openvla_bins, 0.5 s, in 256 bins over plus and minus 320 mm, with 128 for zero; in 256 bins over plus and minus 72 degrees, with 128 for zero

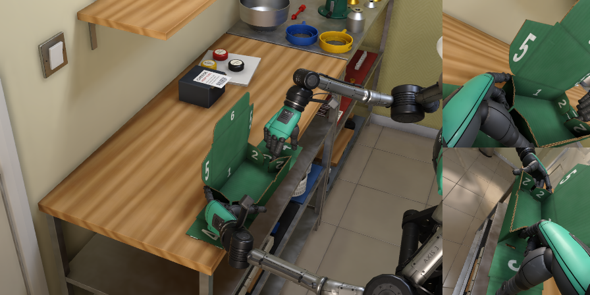R 170 24 1657, -2 80 60, -64 45 -63, 70, tips 15 -12 123, 14 102 125, 7 44 74, -10 40 67, -22 39 60. L 30 132 1496, 40 -23 88, 90 29 -33, 96, tips 23 34 111, 23 -123 115, 6 -44 74, -9 -40 65, -19 -38 57. Base. Camera 1863, 2 -81 -59

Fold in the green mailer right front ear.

128 129 127 128 128 128 194 128 128 128 128 129 128 128 128 128 128 128 128 128 128 128 128 128 128 128 128 128 234 128 128 128 128 128 128 128 128 128 128 128 128 128 128 128 128 128 128
